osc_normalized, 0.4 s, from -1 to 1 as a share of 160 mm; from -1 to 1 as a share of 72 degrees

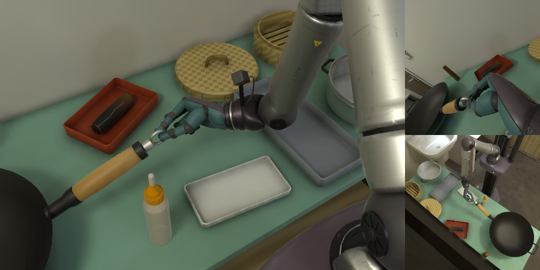R 505 97 1046, 2 94 -34, 99 -6 -10, 0, tips 14 38 124, 26 47 124, 5 51 124, -9 40 59, -21 40 53. Base. Camera 13 307 1620, 57 -36 -74, -52 -85 1

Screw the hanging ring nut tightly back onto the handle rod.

[-0.002, 0.002, -0.005, 0.010, 0.351, -0.121, 1.00, 0.009, 0.001, 0.002, 0.000, 0.000, 0.000, -0.001, -0.001, 0.006, 0.001, 0.005, -0.009, -0.003, 0.006, -0.005, 0.000, 0.000, 0.000]
